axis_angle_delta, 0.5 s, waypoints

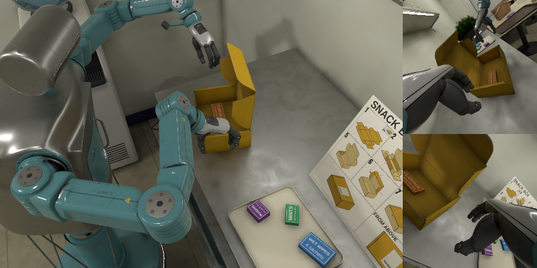R 508 -58 971, 0 0 -100, 99 14 0, 68, tips 15 5 125, 21 88 126, 4 88 125. L 529 315 993, 9 -15 -99, -53 83 -17, 35, tips 15 -22 124, 21 -72 125, 4 -72 126. Base. Camera 446 -764 1788, 2 68 -73, 99 -12 -8

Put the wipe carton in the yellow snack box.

right position: 11.3 -16.3 0.2; rotation: 0.01 0.00 1.00 19.0; gripper: 6.8; thumb: 0.0 0.0 0.0; index: 0.0 0.0 0.0; middle: 0.0 0.0 0.0
left position: 0.0 0.0 -0.1; rotation: 0.75 0.66 0.00 0.1; gripper: 3.5; thumb: 0.0 -0.1 0.1; middle: 0.0 0.0 0.0
base: 0.0 0.0 0.0
